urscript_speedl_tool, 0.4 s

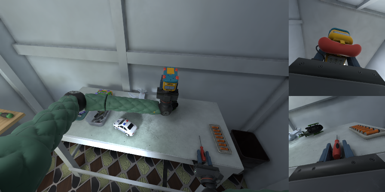R 332 678 308, 19 -1 98, 98 0 -19, 36. L 121 294 492, 0 -100 0, -99 0 16, 57. Base. Head 9 39. Camera 691, 0 64 77, 100 0 0

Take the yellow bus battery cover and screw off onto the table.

speedl(in_tool([0.034, 0.000, 0.003, 0.00, -0.02, 0.00]), a=5) # right
rq_move(159) # right
speedl(in_tool([0.000, 0.000, 0.000, 0.00, 0.00, 0.00]), a=5) # left
rq_move(145) # left
set_base([0.000, 0.000, 0.000])
set_head([0.00, 0.00])
